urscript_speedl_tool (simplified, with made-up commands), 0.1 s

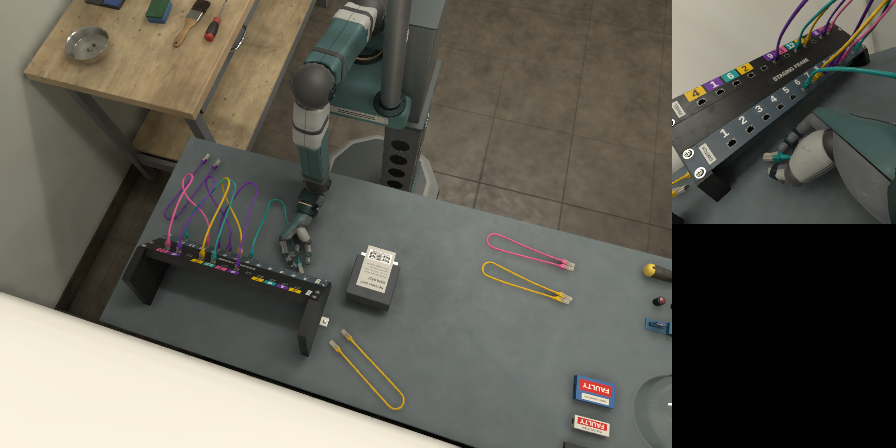R -165 1240 391, 28 35 -89, -96 1 -29, 11, tips 15 28 124, 15 65 125, 7 43 74. Base. Camera 2090, -5 93 38, 100 5 0

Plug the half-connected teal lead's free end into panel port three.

speedl(in_tool([0.000, 0.000, 0.000, 0.00, 0.00, 0.00]), a=5)
rq_move(226)
set_thumb([0.000, 0.000, 0.000])
set_index([0.000, 0.000, 0.000])
set_middle([0.000, 0.000, 0.000])
set_base([0.000, 0.000, 0.00])
